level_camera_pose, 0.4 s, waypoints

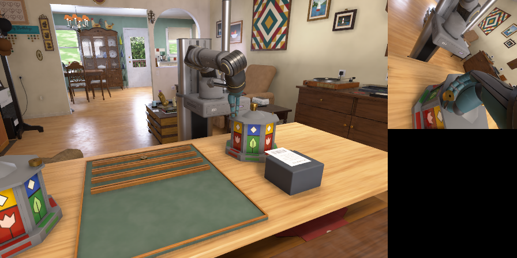R 146 219 831, 0 100 0, 34 0 94, 17, tips 12 24 104, 19 54 105, 5 53 104. Base. Camera 381, -1 32 95, 100 2 0
R536555458500600500534500594017t500500500i500500500m500500500 B500500500

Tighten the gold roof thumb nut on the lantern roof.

R536555458500600500598500522002t503515496i499494498m500497499
